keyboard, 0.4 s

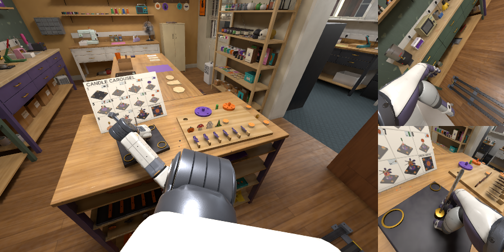R -255 533 587, -28 93 25, 64 -2 77, 20, tips 14 23 124, 15 71 126, 6 45 64, -10 42 57, -22 41 51. L -548 330 -313, 0 100 0, 99 0 -16, 96, tips 15 12 123, 21 -106 124, 4 -106 125, -13 -107 122, -28 -104 102. Base. Head -81 37. Camera 577, 0 61 80, 100 0 0

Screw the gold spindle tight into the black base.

R> a1 w1 k1 q46 z2 middle 0 -1 7 ring 0 -1 5 little 1 -1 4
